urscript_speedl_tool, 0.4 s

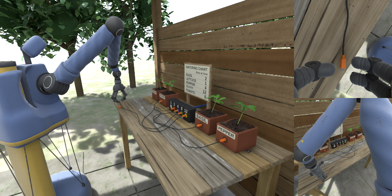R -285 459 1450, 0 100 -1, -69 -1 -72, 26, tips 0 -25 159, 15 23 160, -15 23 160. Base. Camera 524, -2 29 96, 100 7 0

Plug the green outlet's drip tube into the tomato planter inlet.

speedl(in_tool([-0.004, 0.003, 0.002, 0.00, -0.01, -0.02]), a=5)
rq_move(211)
set_thumb([0.000, 0.000, 0.000])
set_index([0.000, 0.000, 0.000])
set_middle([0.000, 0.000, 0.000])
set_base([0.000, 0.000, 0.000])
